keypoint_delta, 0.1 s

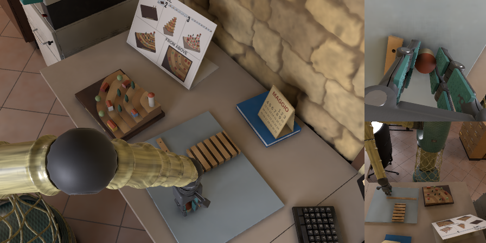R 12 1183 513, 0 100 0, -86 0 -51, 28. Base. Camera 1217, 0 81 59, 100 0 0

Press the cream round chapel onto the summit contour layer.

R499491500477499485525499514 B500500500
